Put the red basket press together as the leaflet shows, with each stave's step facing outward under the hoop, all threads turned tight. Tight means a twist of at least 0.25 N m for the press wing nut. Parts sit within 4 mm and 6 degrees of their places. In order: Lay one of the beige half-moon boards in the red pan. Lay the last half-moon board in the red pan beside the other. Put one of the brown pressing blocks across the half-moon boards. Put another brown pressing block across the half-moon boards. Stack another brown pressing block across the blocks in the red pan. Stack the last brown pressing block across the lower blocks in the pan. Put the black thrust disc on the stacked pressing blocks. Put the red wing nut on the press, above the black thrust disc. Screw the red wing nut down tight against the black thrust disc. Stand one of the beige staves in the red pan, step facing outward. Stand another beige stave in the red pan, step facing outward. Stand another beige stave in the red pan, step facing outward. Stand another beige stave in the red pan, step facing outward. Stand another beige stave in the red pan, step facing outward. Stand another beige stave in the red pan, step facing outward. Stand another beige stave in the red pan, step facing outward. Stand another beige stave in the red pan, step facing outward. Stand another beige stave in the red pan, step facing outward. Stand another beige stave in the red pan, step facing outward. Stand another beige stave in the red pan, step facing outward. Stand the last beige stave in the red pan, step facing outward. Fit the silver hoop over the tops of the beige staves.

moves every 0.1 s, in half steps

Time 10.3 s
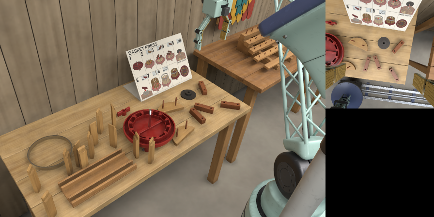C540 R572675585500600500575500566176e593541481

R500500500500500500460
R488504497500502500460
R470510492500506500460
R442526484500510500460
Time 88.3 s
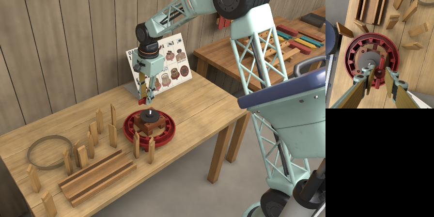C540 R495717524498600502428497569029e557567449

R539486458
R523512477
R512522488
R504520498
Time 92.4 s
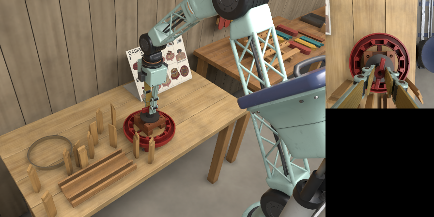C540 R500727519500600499549499413029e557567450

R498502503502534501519
hold
R498502503502504501500
hold
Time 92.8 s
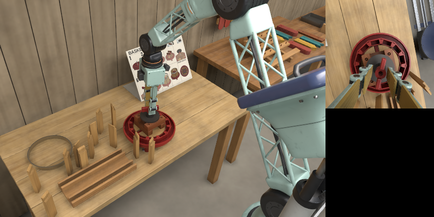C540 R499728520500600500534500406048e557567450

hold
hold
hold
hold
R500480500
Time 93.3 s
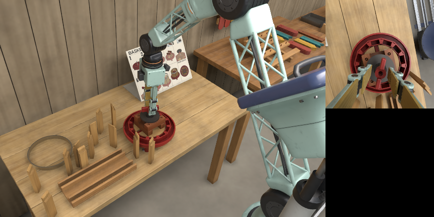C540 R499728520500600500534500406048e557567450

R499462502
R498450508
R493458519498500499460
R490478541498500499460
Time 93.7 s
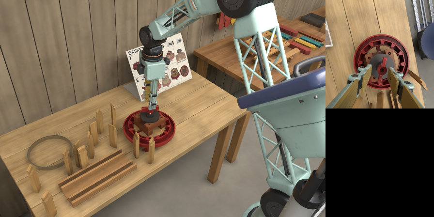C540 R499719521500600500534500406048e560565447

R487500557500500500460
R498524550500498500467
R516536528500494500500
R533542508502492501500
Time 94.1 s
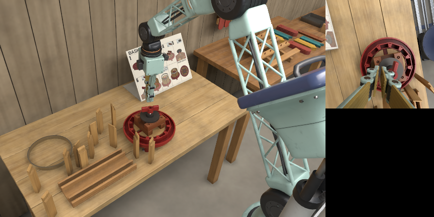C540 R499722530500600499536499407005e558569455

R541538494502490501500
R547520472502488501500
R551508454503484499500
R538498432501482498500
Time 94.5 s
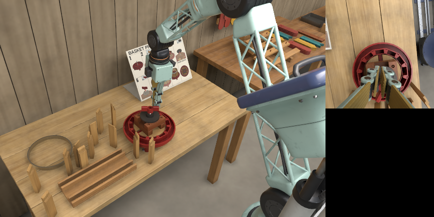C540 R508727526499600500544500410005e562567453

R514500422501482498500
R480500425498482499500
R455500436498482499500
R433502460497482498500
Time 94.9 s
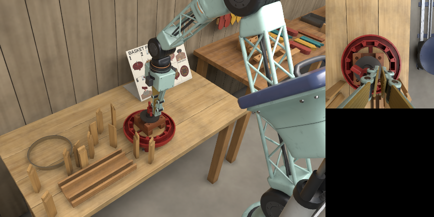C540 R508727512499600501554502416005e562562444

R423500484497482498500
R423502517496482500500
R432502543497482501500
R457504568499482502500
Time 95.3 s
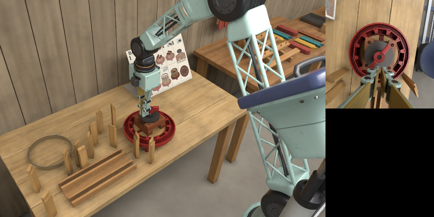C540 R491727512501600500566499425005e552567446

R483502579501482503500
R517500577500482504500
R542502567501482503500
R564502545502482504500
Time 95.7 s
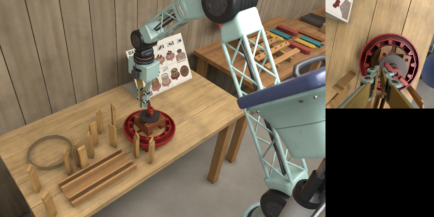C540 R492728527501600499575499434005e552572456

R578502518503482502500
R578500486503482499500
R568498459503482499500
R545500436501482498500
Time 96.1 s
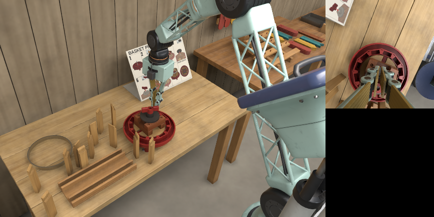C540 R507728527499600500583501445005e561567454

R523498423501482498500
R487502425499482497500
R462500431498482496500
R435502452498482496500
